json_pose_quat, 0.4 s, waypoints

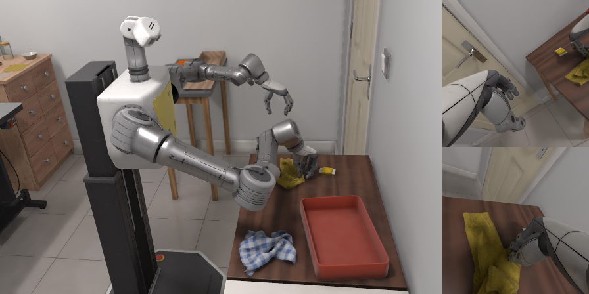R 586 122 797, -7 -6 -100, 75 66 -9, 0, tips 17 40 135, 26 53 135, 6 53 136, -11 52 131. L 485 422 922, 0 0 -100, -100 0 0, 51, tips 13 -17 134, 25 -84 135, 7 -85 135, -11 -85 131. Base. Camera 553 -1283 1681, -17 86 -47, 99 15 -8
{"right": {"position": [0.586, 0.122, 0.797], "rotation": [0.018, -0.413, -0.910, 0.041], "gripper": 0.000, "thumb": [0.017, 0.040, 0.135], "index": [0.026, 0.053, 0.135], "middle": [0.006, 0.053, 0.136], "ring": [-0.011, 0.052, 0.131]}, "left": {"position": [0.485, 0.422, 0.922], "rotation": [0.002, -0.706, 0.708, 0.000], "gripper": 0.051, "thumb": [0.013, -0.017, 0.134], "index": [0.025, -0.084, 0.135], "middle": [0.007, -0.085, 0.135], "ring": [-0.011, -0.085, 0.131]}, "base": [0.000, 0.000, 0.000]}

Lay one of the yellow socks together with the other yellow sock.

{"right": {"position": [0.575, 0.112, 0.819], "rotation": [-0.008, -0.413, -0.910, -0.014], "thumb": [0.021, 0.073, 0.121], "index": [0.020, 0.036, 0.127], "middle": [0.006, 0.042, 0.131], "ring": [-0.011, 0.051, 0.131]}, "left": {"position": [0.486, 0.422, 0.922], "rotation": [0.000, -0.711, 0.703, -0.001]}}
